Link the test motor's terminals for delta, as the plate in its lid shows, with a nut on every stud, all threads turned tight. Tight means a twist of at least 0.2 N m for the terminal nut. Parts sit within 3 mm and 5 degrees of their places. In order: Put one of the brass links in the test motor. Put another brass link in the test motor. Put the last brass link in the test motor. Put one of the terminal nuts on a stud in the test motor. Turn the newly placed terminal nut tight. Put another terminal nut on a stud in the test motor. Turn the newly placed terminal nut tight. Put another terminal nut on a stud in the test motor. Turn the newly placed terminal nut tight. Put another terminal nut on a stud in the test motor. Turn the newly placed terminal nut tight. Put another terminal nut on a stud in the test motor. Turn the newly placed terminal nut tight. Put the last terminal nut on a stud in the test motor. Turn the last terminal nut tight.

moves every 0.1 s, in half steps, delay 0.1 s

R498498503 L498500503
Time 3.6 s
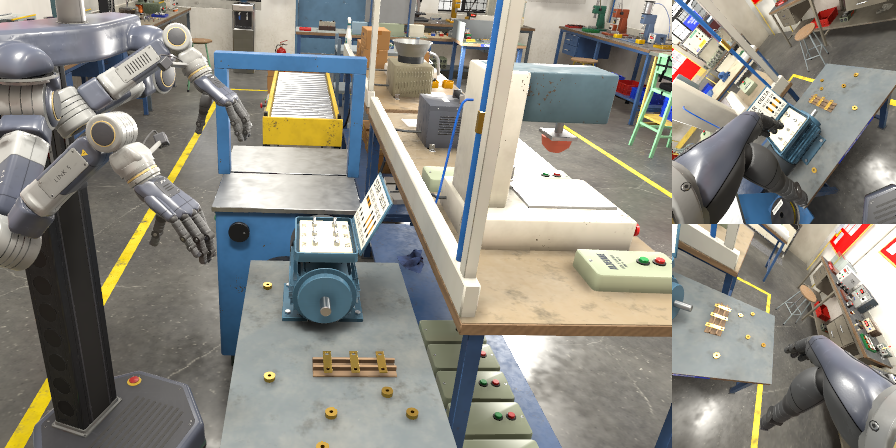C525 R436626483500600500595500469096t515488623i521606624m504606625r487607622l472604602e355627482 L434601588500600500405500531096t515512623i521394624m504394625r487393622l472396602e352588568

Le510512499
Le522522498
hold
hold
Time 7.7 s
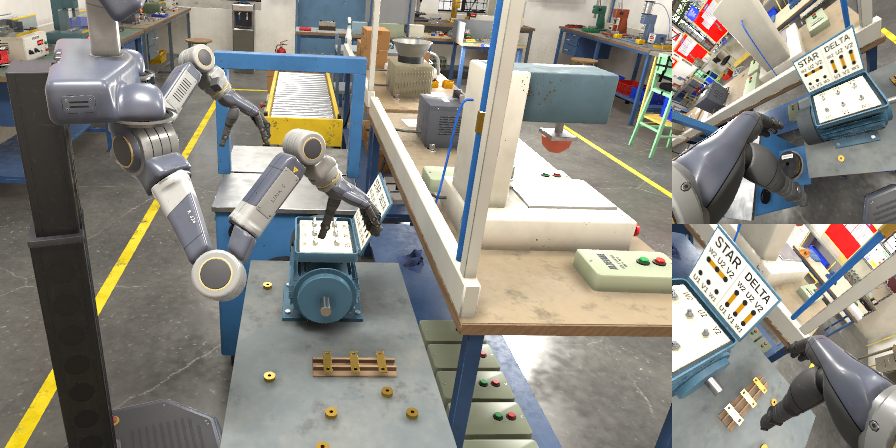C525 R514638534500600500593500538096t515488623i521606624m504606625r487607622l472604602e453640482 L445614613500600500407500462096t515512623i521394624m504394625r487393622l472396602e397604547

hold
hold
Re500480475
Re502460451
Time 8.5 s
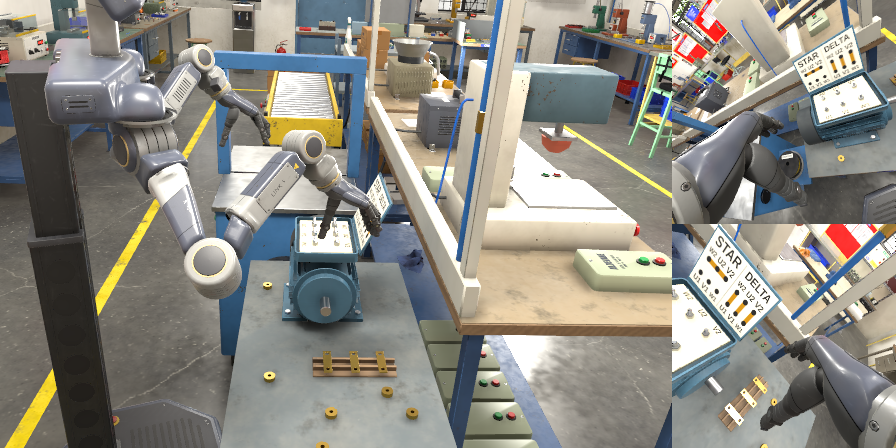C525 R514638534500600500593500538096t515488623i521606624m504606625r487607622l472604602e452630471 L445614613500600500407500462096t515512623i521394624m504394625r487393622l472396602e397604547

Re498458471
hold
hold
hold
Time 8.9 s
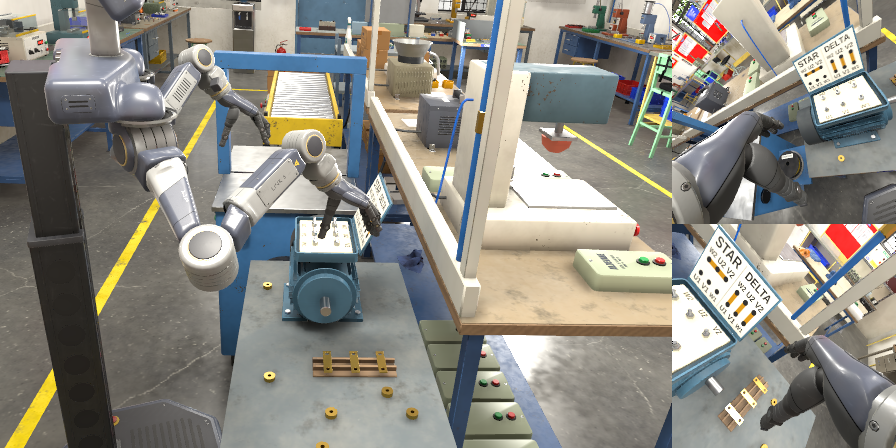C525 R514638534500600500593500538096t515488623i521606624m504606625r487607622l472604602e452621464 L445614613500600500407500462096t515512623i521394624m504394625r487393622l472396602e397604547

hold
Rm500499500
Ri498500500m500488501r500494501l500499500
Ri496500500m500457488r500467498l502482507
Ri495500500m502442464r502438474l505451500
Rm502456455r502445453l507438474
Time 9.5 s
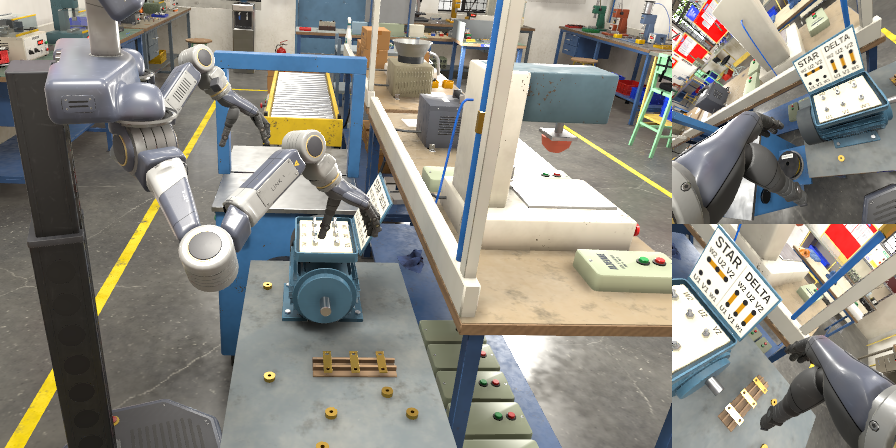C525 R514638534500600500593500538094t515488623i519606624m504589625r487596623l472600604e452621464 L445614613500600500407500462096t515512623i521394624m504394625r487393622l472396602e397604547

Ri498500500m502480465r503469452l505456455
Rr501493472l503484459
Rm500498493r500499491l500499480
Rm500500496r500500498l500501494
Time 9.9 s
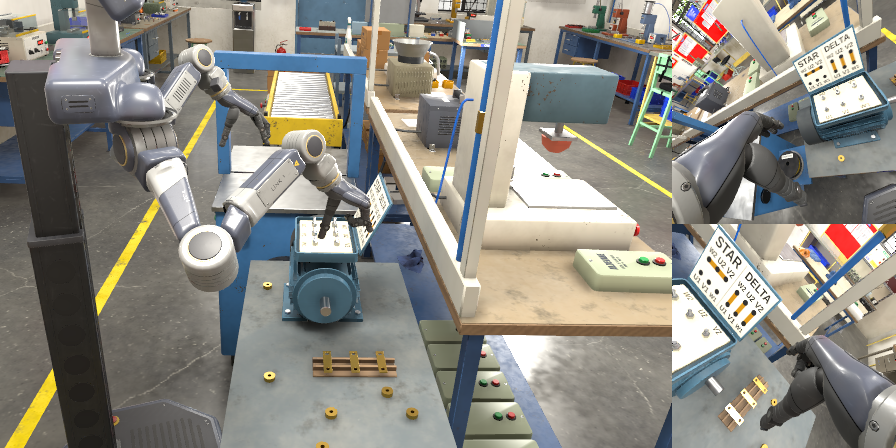C525 R514638534500600500593500538071t515488623i516605624m506544579r490539572l478538567e452621464 L445614613500600500407500462096t515512623i521394624m504394625r487393622l472396602e397604547

R496508500t500507501i500493501r500501496l500501498
R493528496500504500500t500512501i500489501
R493552492500508500500t500512501i500488501l501500499
R491572488500510500500t500513500i500487500e459542500
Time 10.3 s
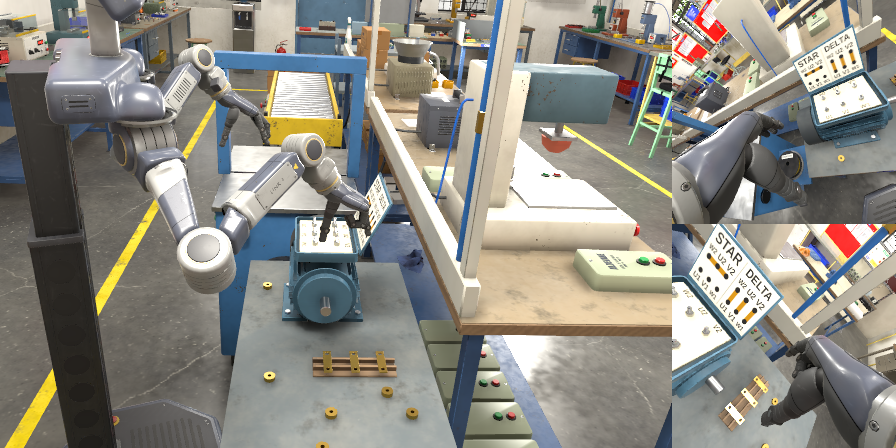C525 R513641534500600500593500537061t515494624i516598625m506544575r490540567l478539560e451623465 L445614613500600500407500462096t515512623i521394624m504394625r487393622l472396602e397604547

R488588484500512500500t500513500i500486500e447548500
R488596484500514500500t500513500i500487500e442554506
R488600484500514500500t500513500i500487500e439554512
R489602483498514499500t500511500i500490500e439550514
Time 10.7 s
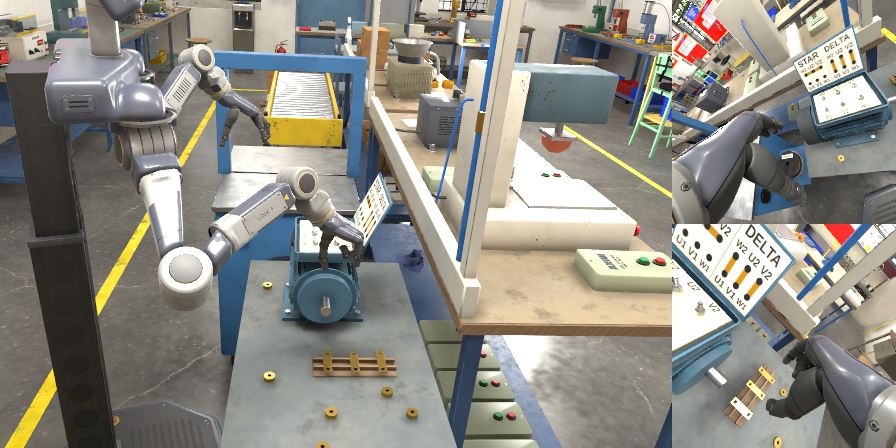C525 R512660531499600500596501528037t515510624i516582625m506544575r490540566l479539560e440634465 L445614613500600500407500462096t515512623i521394624m504394625r487393622l472396602e397604547

R487602482499514497500t500508500i500495500e437546518
R486600483500514500500t500501500i500497500
R488598484500512500500t500502500i499498500
R488596484498512499500t500506499i500492499m500500499r500500499l500500499
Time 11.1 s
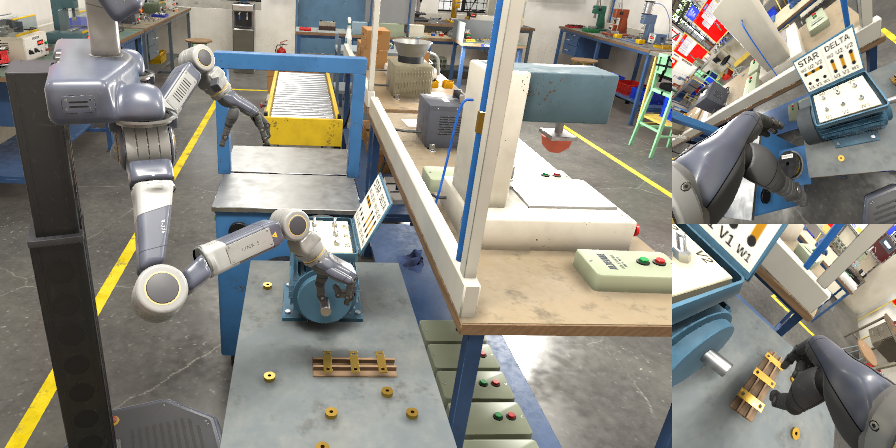C525 R510683527499600500598501518022t515521624i516573625m506543575r490540566l479539560e426644469 L445614613500600500407500462096t515512623i521394624m504394625r487393622l472396602e397604547

R490586485498512499500t500502500i500499500r501500500l500501500
R491570488500510500500t501508499i501493499r500500499l500500499
R491554491500508500500t500498500i500503500m500500501r500500501l500500501e485506506
R495540493500506500500i499503500e500494491
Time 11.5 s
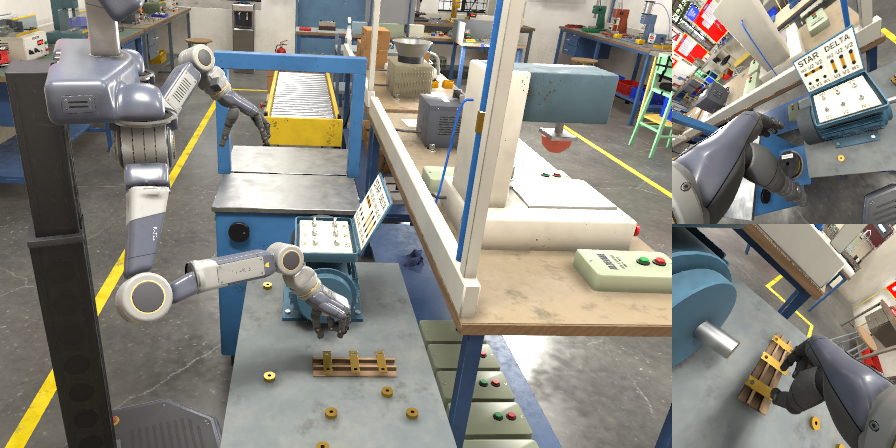C525 R508702523499600500600501510017t515524624i516569625m506543574r490540566l479539559e418650475 L445614613500600500407500462096t515512623i521394624m504394625r487393622l472396602e397604547

R497526494e507490488
R497512498500502500500e505494491
Rr500500499
hold
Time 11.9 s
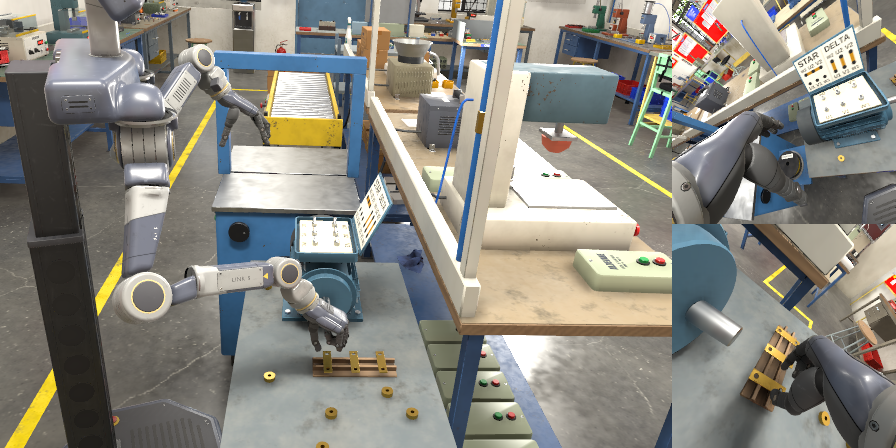C525 R507708522499600500600501507020t515522624i515571625m506543575r490540567l478539560e418649473 L445614613500600500407500462096t515512623i521394624m504394625r487393622l472396602e397604547

hold
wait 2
R497496501
hold
hold
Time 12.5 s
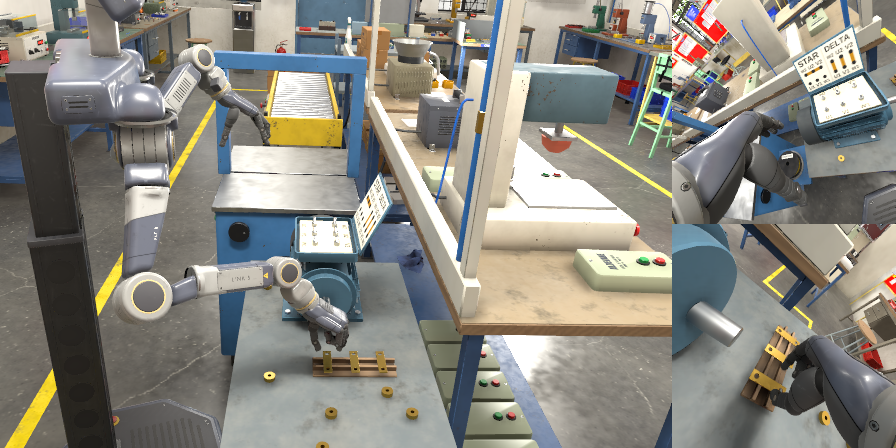C525 R507708522499600500600501506020t515522624i515571625m506543575r490540566l478539560e418649473 L445614613500600500407500462096t515512623i521394624m504394625r487393622l472396602e397604547

hold
R497512501e507492492
R497526501e514488487
R498534499e510494494
R498532499t500503500i500497500e502504505
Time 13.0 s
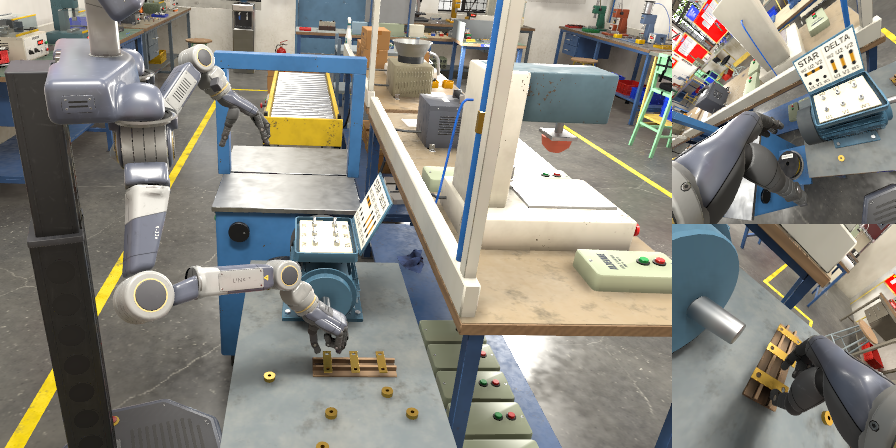C525 R507711522499600500600501507020t515522624i515571625m506543575r490540566l478539560e420648472 L445614613500600500407500462096t515512623i521394624m504394625r487393622l472396602e397604547

R496526503m500500499l500500499e498506508
R497518501i500498500
R497510501t500503500i500496500
R497506501t500503500m500500501l501500500
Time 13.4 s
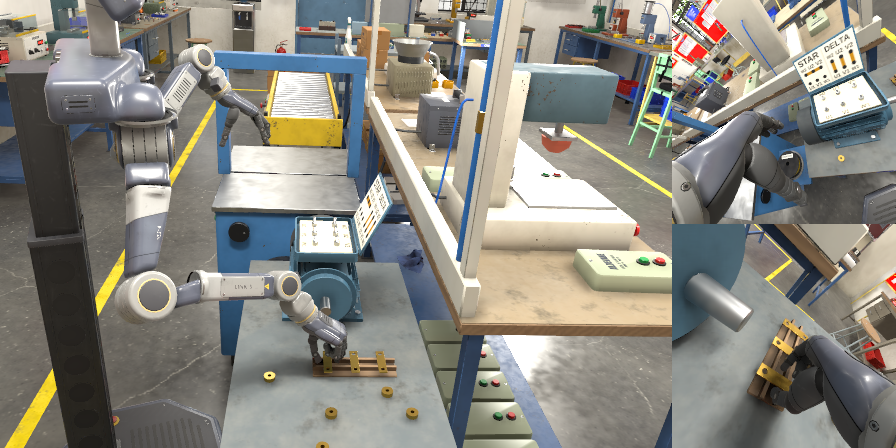C525 R507717522499600500600501507016t515525624i515569625m506543574r490540566l478539559e420648473 L445614613500600500407500462096t515512623i521394624m504394625r487393622l472396602e397604547

Ri500496500m500500501
R499500502t500503500i500496500
Rt500503500i500496500
Rt500503500i500496500
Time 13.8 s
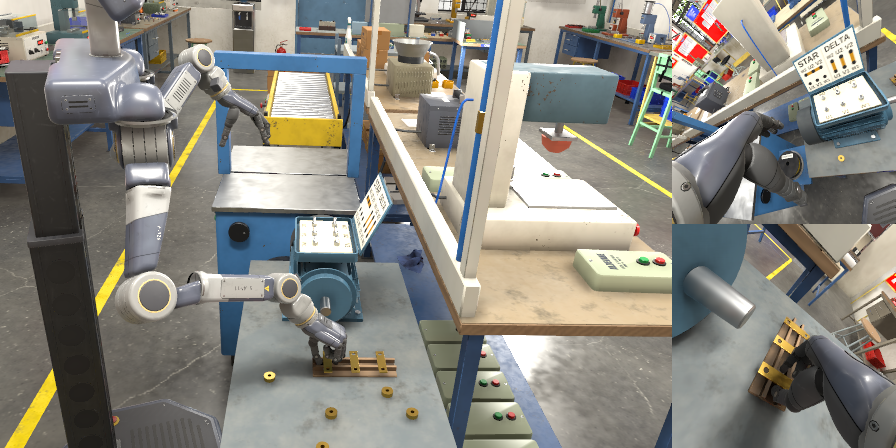C525 R507718522499600500600501506011t515528624i515565625m506543574r490540566l479539559e420649474 L445614613500600500407500462096t515512623i521394624m504394625r487393622l472396602e397604547

Rt500503500i500496500
Rt500501500i499500500
Rt500503499i500496499m500500499
Rt500506498i501493498m500500497r500500497l500500497
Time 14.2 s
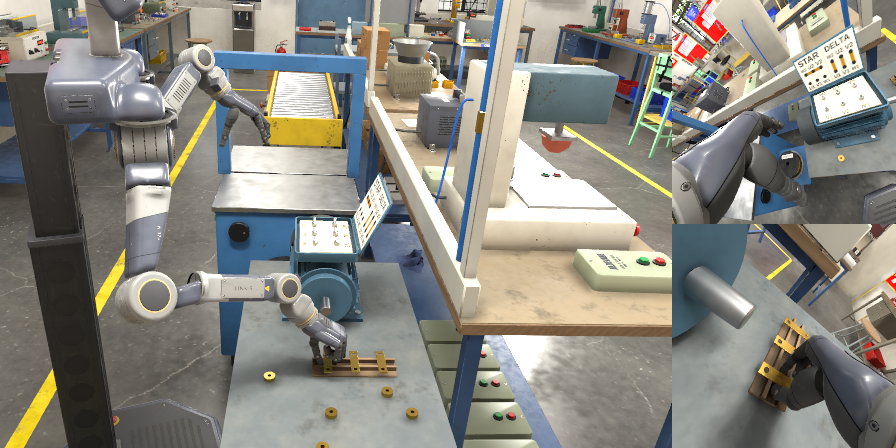C525 R507718522499600500600501506008t515530624i515563626m506543574r490540566l479539559e420649474 L445614613500600500407500462096t515512623i521394624m504394625r487393622l472396602e397604547

hold
R497492501t500507499i501493498m500500497r500500497
R497484501m500500497r500500497l501500498
R497474501m500500497l501501498
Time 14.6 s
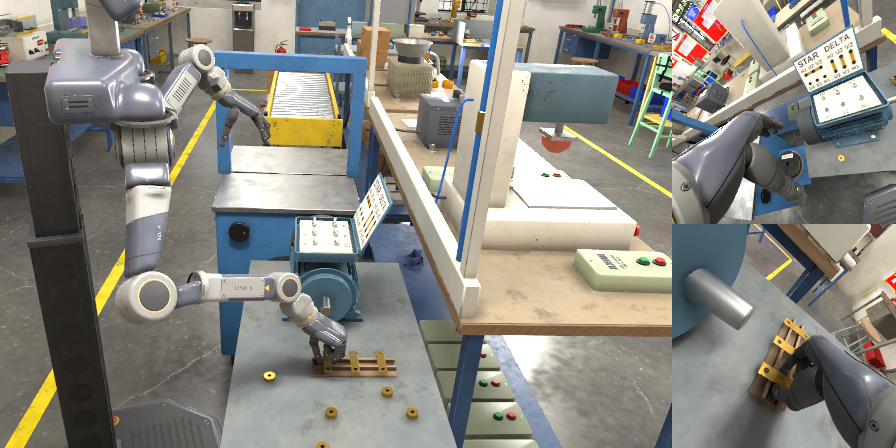C525 R507717522499600500600501506007t515530624i515561625m506543571r490540563l479539557e420649473 L445614613500600500407500462096t515512623i521394624m504394625r487393622l472396602e397604547

R498466499m500500497r500500497l501501498
R498460499m500500497l500500498
R497460501
R497474501m500500497r500501498l500501498
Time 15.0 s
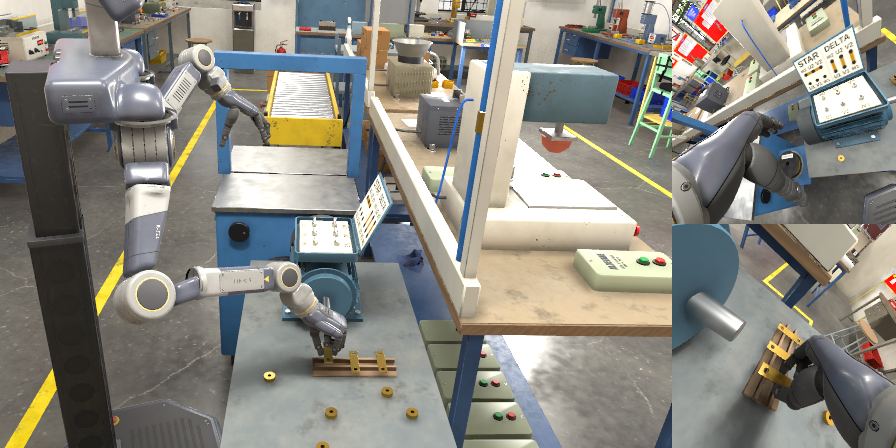C525 R507710522499600500600501506007t515530624i515561625m506544567r490540560l479540554e420647471 L445614613500600500407500462096t515512623i521394624m504394625r487393622l472396602e397604547

hold
hold
Rm500501499r499502499
R497494505500498500500
R497474514500486500500
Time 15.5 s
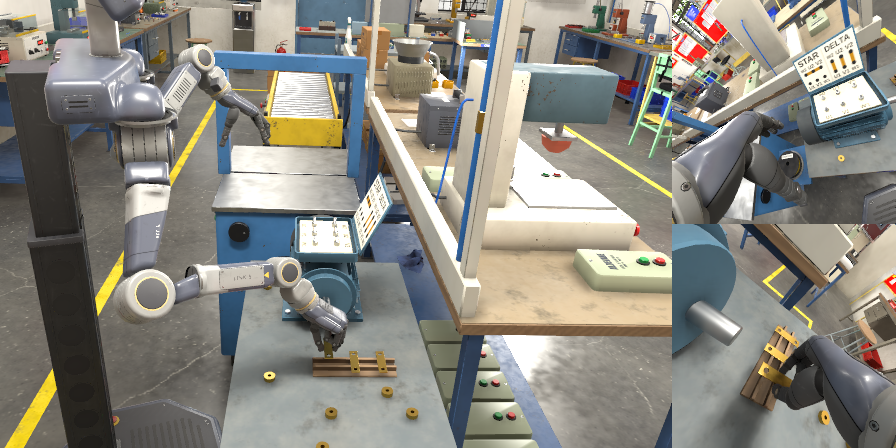C525 R507708522499600500600501507007t515530624i515561625m506544565r490542558l479541552e420646471 L445614613500600500407500462096t515512623i521394624m504394625r487393622l472396602e397604547

R497448526501472498500
R497426537501460498500
R495414545500452500500e564430455
R493410549500450500500e571418459
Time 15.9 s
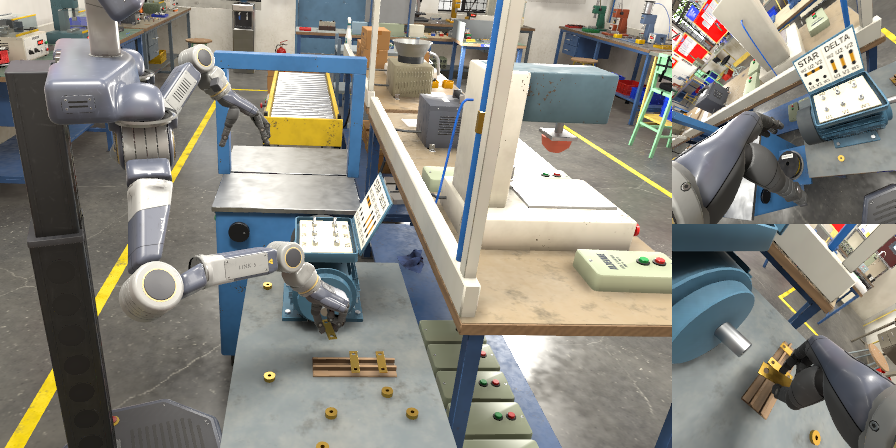C525 R507696528500600500595500530007t515530624i515561625m506545564r490542557l479541552e426640465 L445614613500600500407500462096t515512623i521394624m504394625r487393622l472396602e397604547

R494408552500448500500
R493408553500448500500
R492410555500448500500
R491412557502448501500
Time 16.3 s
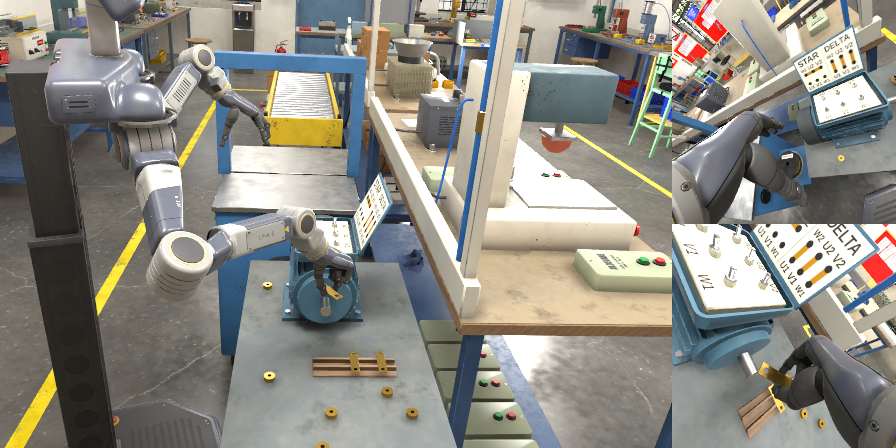C525 R506676539500600499577500564007t515530624i515561625m506545564r490542557l479541552e441622458 L445614613500600500407500462096t515512623i521394624m504394625r487393622l472396602e397604547

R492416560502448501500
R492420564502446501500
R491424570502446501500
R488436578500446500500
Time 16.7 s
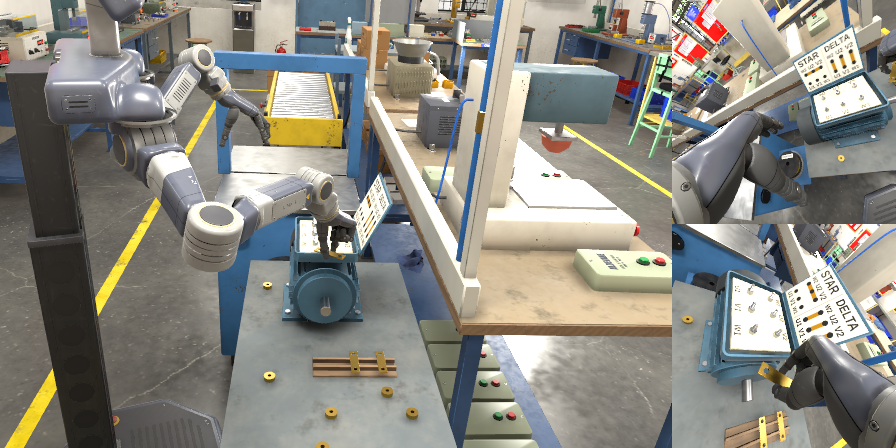C525 R505658553500600500545500589007t515530624i515561625m506545564r490542557l479541552e455608461 L445614613500600500407500462096t515512623i521394624m504394625r487393622l472396602e397604547

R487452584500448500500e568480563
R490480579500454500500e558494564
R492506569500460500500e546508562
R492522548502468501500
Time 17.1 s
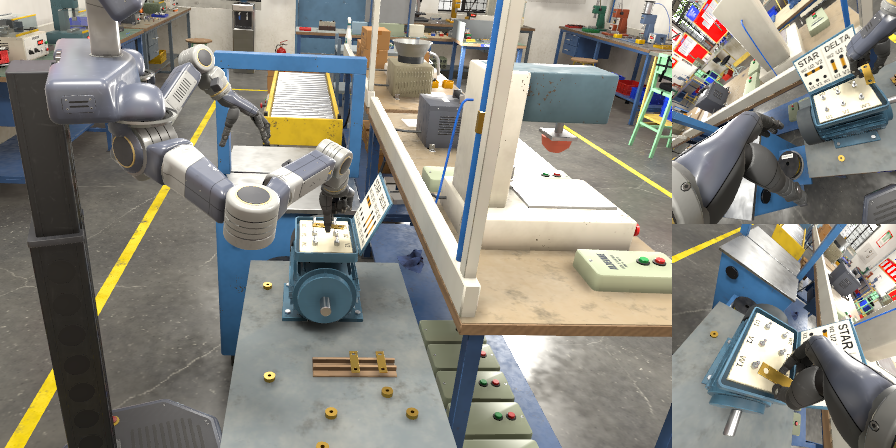C525 R504651570500600499509501600007t515530624i515561625m506545564r490542557l479541552e469604473 L445614613500600500407500462096t515512623i521394624m504394625r487393622l472396602e397604547

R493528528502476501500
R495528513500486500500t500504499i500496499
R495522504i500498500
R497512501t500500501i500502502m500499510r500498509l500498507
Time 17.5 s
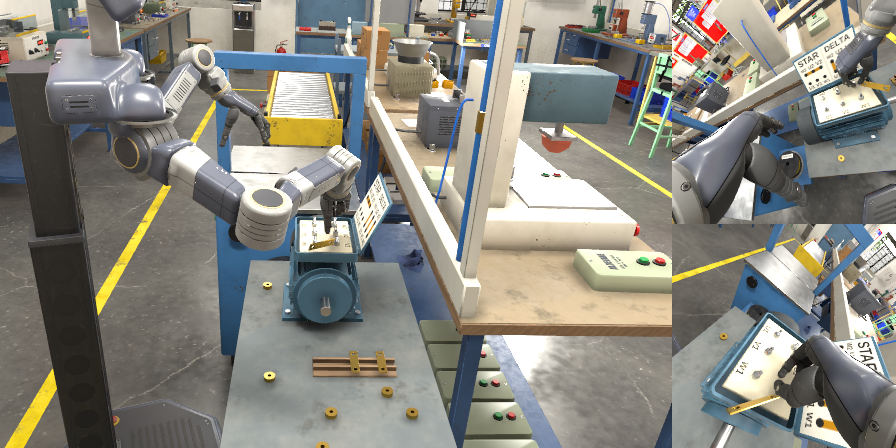C525 R503657576499600500494500600000t515537623i516555623m506545564r490542557l479541552e473608481 L445614613500600500407500462096t515512623i521394624m504394625r487393622l472396602e397604547

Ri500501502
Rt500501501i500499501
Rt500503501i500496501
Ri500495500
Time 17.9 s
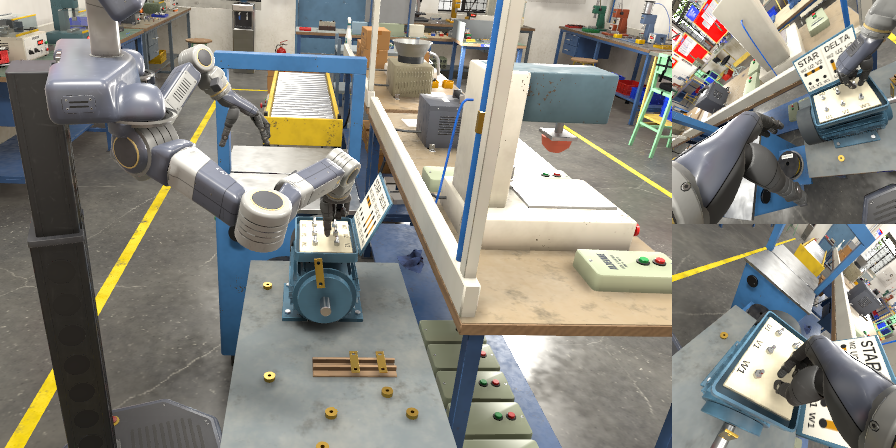C525 R503658576499600500494500600000t515537624i516555625m506543574r490540566l478539559e473609481 L445614613500600500407500462096t515512623i521394624m504394625r487393622l472396602e397604547

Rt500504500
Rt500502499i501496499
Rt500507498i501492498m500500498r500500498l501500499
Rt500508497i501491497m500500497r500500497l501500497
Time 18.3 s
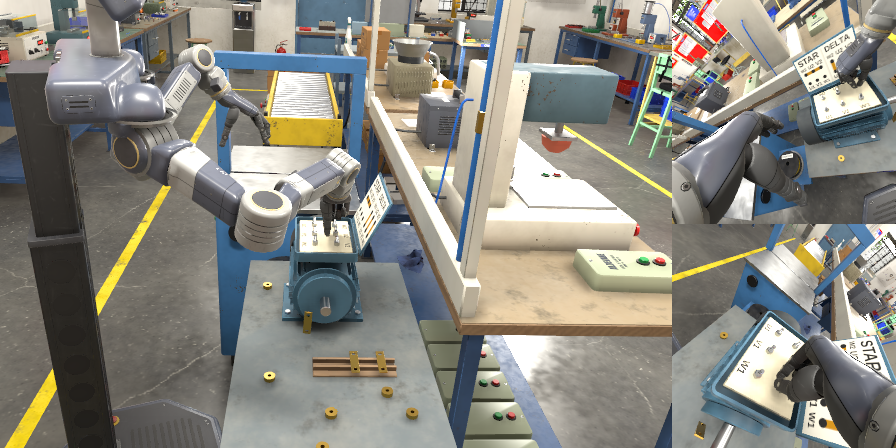C525 R503658576499600500494500600000t515540624i517552626m506544574r490540566l478539559e473609481 L445614613500600500407500462096t515512623i521394624m504394625r487393622l472396602e397604547

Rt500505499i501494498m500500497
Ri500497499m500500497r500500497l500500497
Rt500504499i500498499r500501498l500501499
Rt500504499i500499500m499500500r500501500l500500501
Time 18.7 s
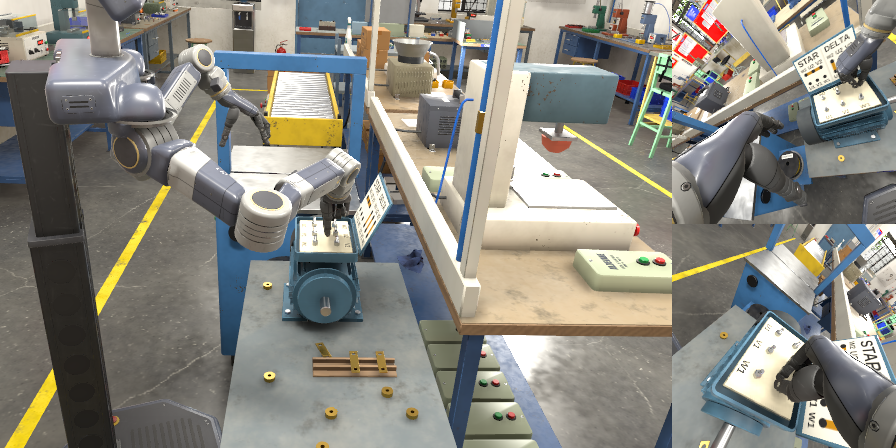C525 R503658576499600500494500600000t515539625i517550625m506544570r490540562l479539556e473609481 L445614613500600500407500462096t515512623i521394624m504394625r487393622l472396602e397604547

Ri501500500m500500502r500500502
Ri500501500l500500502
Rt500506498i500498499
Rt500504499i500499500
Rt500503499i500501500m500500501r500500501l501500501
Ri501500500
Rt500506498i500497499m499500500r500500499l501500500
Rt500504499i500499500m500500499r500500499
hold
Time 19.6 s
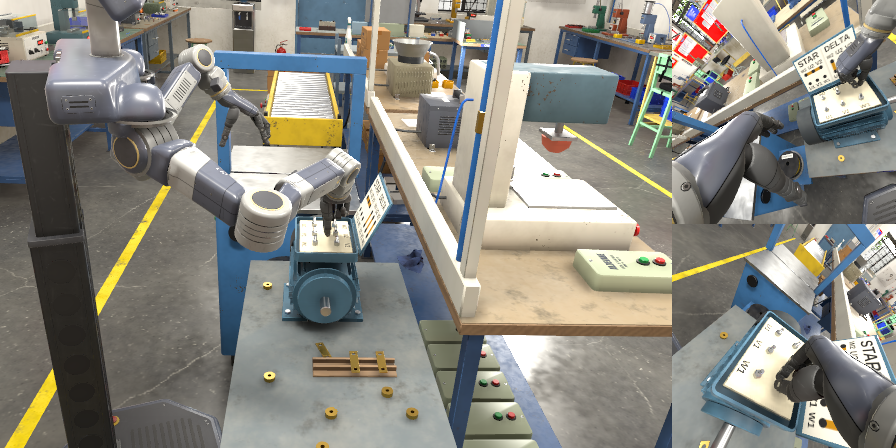C525 R503658576499600500494500600000t515539625i517550625m506544573r490540565l479540558e473609481 L445614613500600500407500462096t515512623i521394624m504394625r487393622l472396602e397604547

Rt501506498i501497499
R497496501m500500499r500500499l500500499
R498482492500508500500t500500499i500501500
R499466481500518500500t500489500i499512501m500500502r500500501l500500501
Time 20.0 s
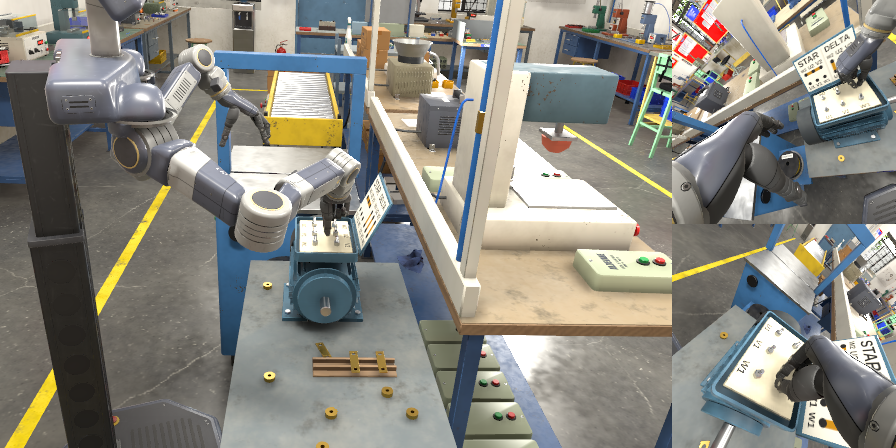C525 R503657576499600500494500600000t515541624i517552626m506544571r490540564l479540558e473609481 L445614613500600500407500462096t515512623i521394624m504394625r487393622l472396602e397604547

R499468452500532500500t500481500i498523501m500500503r500500502
R502484423499544502500t500482500i498518499e450486426
R502516410501550503500t500489500i499510499r500500502l500500501e434502425
R501548411502552501500t500496500r500500501e427518434
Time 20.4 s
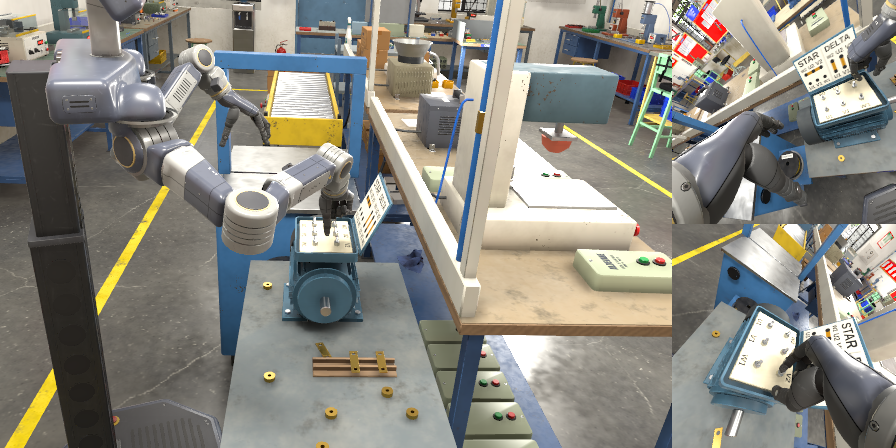C525 R504652565499600500517500599017t515525624i516570627m506544574r490540565l479540559e466606471 L445614613500600500407500462096t515512623i521394624m504394625r487393622l472396602e397604547

R503570421500552500500e429526447
R504578431499550502500
R501586441499550502500t500501500
R501592448500548500500
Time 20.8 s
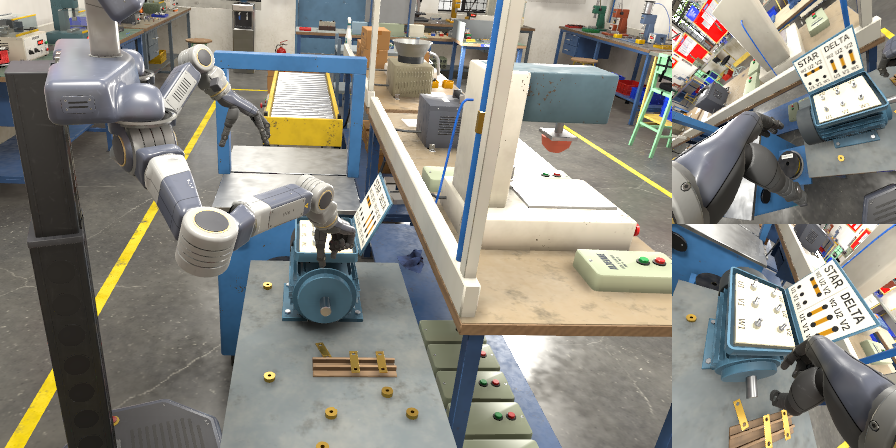C525 R504666547498600501553500585022t515521624i515572626m506544574r490540566l478540559e451611459 L445614613500600500407500462096t515512623i521394624m504394625r487393622l472396602e397604547

R501596457500546500500
R502600464500546500500
R500600475500544500500i499499499
R500598484500540500500
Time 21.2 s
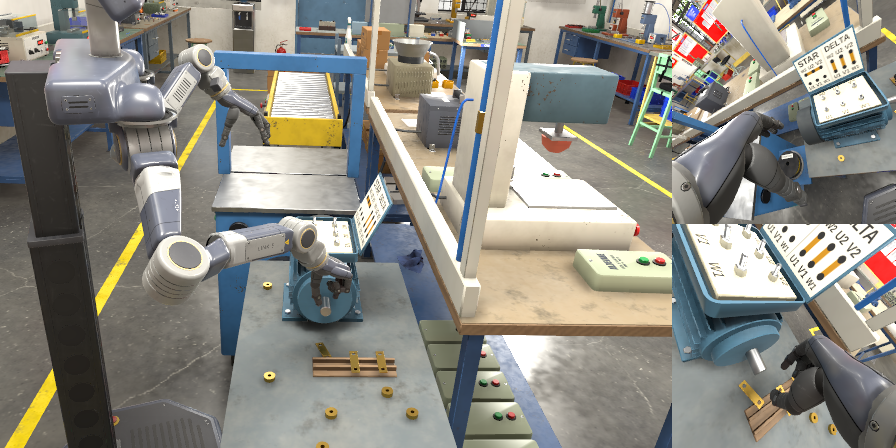C525 R505687537497600503580500560021t515522624i515572626m506544574r490540566l479540559e438626459 L445614613500600500407500462096t515512623i521394624m504394625r487393622l472396602e397604547

R499584493498532499500i500499500
R498566499498524499500
R497550501498516499500
R497536501500508500500
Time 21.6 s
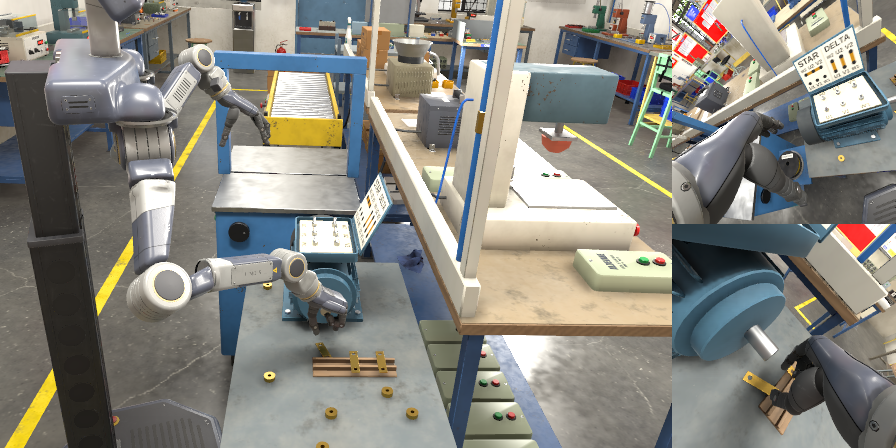C525 R505708535498600504593501537021t515522624i515571625m506544574r490540566l479540559e427644469 L445614613500600500407500462096t515512623i521394624m504394625r487393622l472396602e397604547

R498520499
Re502500501
R497498501498500499500
hold
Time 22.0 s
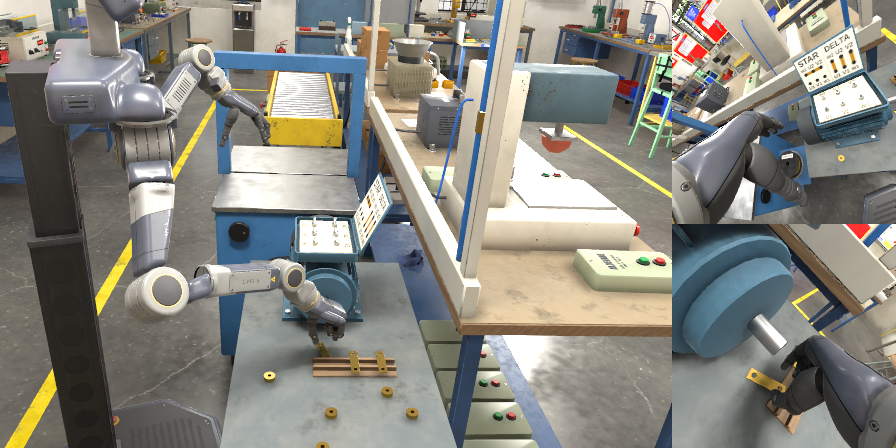C525 R505712535498600504594501535020t515522624i515571626m506544574r490540566l479540559e426645470 L445614613500600500407500462096t515512623i521394624m504394625r487393622l472396602e397604547

hold
R496512503
R496526503
R496532503
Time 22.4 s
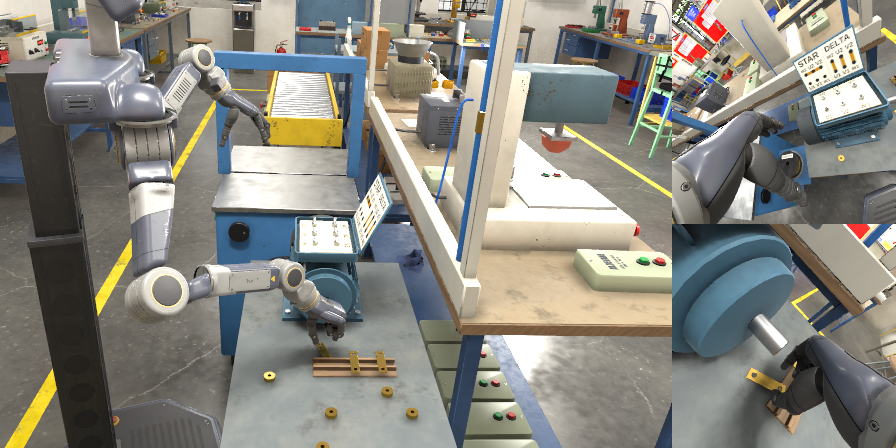C525 R505713535498600503594501535020t515522624i515571626m506544574r490540566l479540559e426646471 L445614613500600500407500462096t515512623i521394624m504394625r487393622l472396602e397604547

R498530503t500502500i500498500
R499526502t500504499i500495499r500500499
R497518501t500502500i500497500r499500500
R497510501t500504500i500495500r500500501
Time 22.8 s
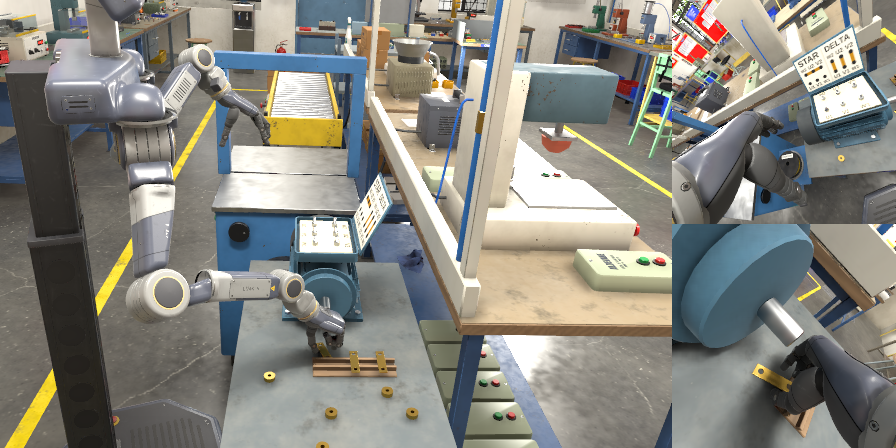C525 R505720535498600503594501535018t515523624i515570625m506544574r490540566l479540559e426648473 L445614613500600500407500462096t515512623i521394624m504394625r487393622l472396602e397604547

R497506501r500500501
Rt500503500i500496500
Rt500503500i500495500
Rt500503500
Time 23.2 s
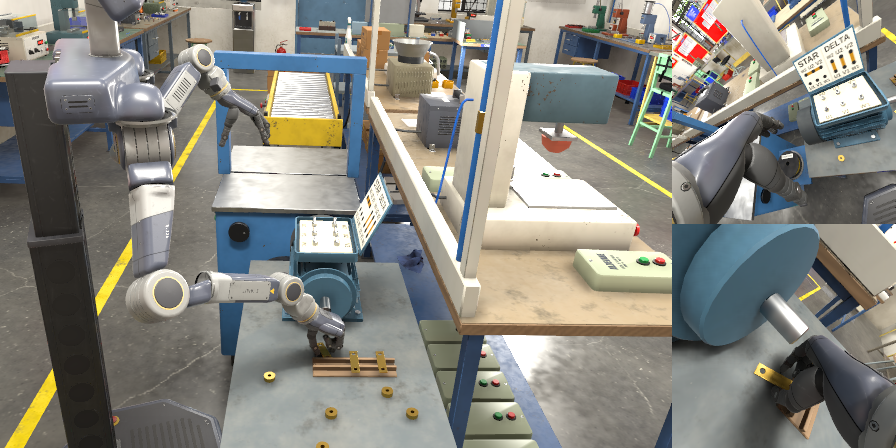C525 R505721536499600504594500535013t515527624i515566626m506544574r490540566l478540559e425648474 L445614613500600500407500462096t515512623i521394624m504394625r487393622l472396602e397604547

Rt500503501i501494500
Rt500503500i501493499
Rt500504500i501492499
Rt500505500i501492500
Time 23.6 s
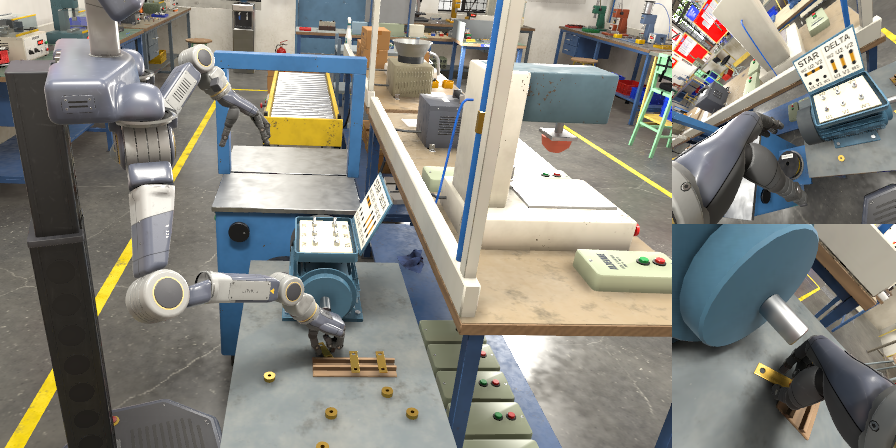C525 R505721536499600504594500535008t515530625i515564626m506544574r490540566l478540559e425648474 L445614613500600500407500462096t515512623i521394624m504394625r487393622l472396602e397604547

Rt500503499i501494498r500500499
Rt500507498i501490497m500500497r500500497l500500498
R497500498
R497492498t501509498i502489497m500500497r500500497l501500497
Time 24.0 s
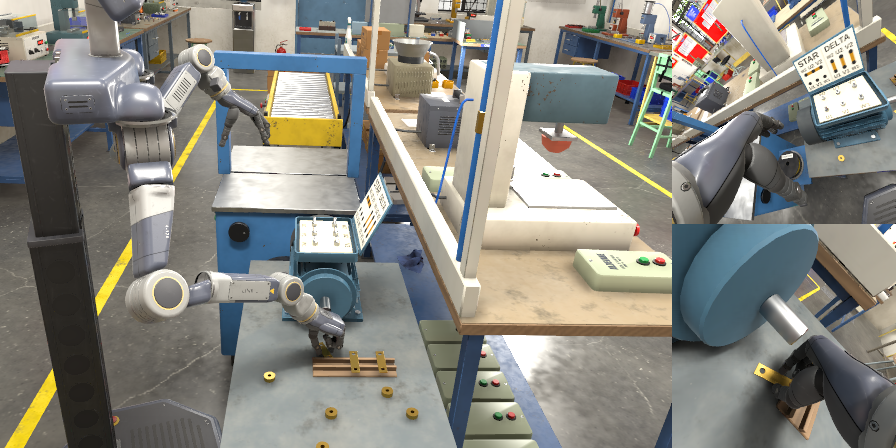C525 R505721536499600504594500535006t515531625i515562626m506544573r490540565l478540559e425648474 L445614613500600500407500462096t515512623i521394624m504394625r487393622l472396602e397604547

R497478498m500500497r500500497e506490490
R497468498t501508498i501493498m500500497r500500497l501501498e505488487
R497460501t500503499i500498499m500500497r500500497l500500498e503488486
R498460499i500499500m500500497r500500497l500500498e505488487
